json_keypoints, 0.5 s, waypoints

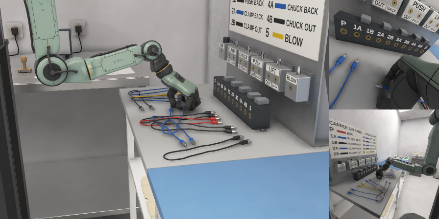R 542 59 -4, 3 19 -98, 88 -47 -7, 0, tips 23 41 128, 25 68 129, 8 53 77, -13 51 68. Base. Camera 219 -1326 477, 17 93 -32, 98 -18 -1
{"arm": {"points": [538.5, 36.5, 114.2, 532.8, 63.6, -3.0, 550.4, 54.2, -4.4], "thumb": [22.5, 41.3, 128.0], "index": [24.9, 67.5, 129.2], "middle": [8.2, 52.7, 76.8], "ring": [-13.5, 50.6, 68.4]}, "base": [0.0, 0.0, 0.000]}

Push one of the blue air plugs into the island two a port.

{"arm": {"points": [550.1, 37.6, 157.9, 544.6, 66.4, 41.1, 560.9, 54.9, 39.2], "thumb": [25.6, 62.4, 116.1], "index": [28.7, 48.5, 117.5], "middle": [8.2, 53.6, 77.3], "ring": [-13.5, 51.7, 68.2]}, "base": [0.0, 0.0, -0.001]}
